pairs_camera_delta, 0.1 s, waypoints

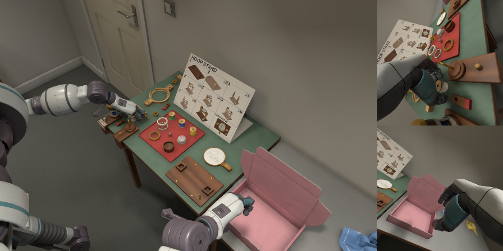R 133 277 872, 33 50 80, 69 -71 16, 56, tips 21 20 153, 30 96 155, 6 96 154. L -301 -50 1561, 9 35 93, -99 -10 13, 52, tips 22 -22 153, 33 -94 154, 9 -94 154. Base. Camera 1164, -3 -66 -75

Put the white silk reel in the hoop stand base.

R: position x=+0 y=-1 z=+0 grip=-1 thumb thumb_x=+0 thumb_y=+0 thumb_z=+0 index index_x=+0 index_y=+0 index_z=+0 middle middle_x=+0 middle_y=+0 middle_z=+0 | L: position x=+0 y=+0 z=+0 rotation rx=+0.7 ry=-0.1 rz=+0.1 grip=-9 thumb thumb_x=+0 thumb_y=-5 thumb_z=+0 index index_x=+0 index_y=+5 index_z=+0 middle middle_x=+0 middle_y=+4 middle_z=+0
